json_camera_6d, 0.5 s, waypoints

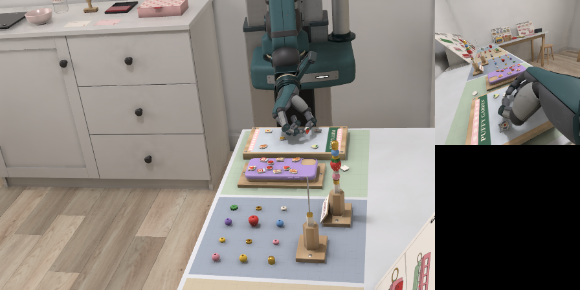R 211 -28 1500, 57 76 -30, -77 36 -53, 3, tips 18 34 106, 18 58 107, 7 44 67. Camera 733, -12 -88 -46
{"arm": {"position": [0.211, -0.028, 1.500], "rotation": [0.293, -0.533, -0.793, -0.767, 0.365, -0.529], "gripper": 0.003, "thumb": [0.018, 0.034, 0.106], "index": [0.018, 0.058, 0.107], "middle": [0.007, 0.044, 0.067]}}

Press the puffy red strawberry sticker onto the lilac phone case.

{"arm": {"position": [0.212, -0.026, 1.501], "rotation": [0.162, -0.656, -0.737, -0.804, 0.346, -0.484], "gripper": 0.000, "thumb": [0.018, 0.036, 0.105], "index": [0.019, 0.056, 0.106], "middle": [0.007, 0.044, 0.067]}}
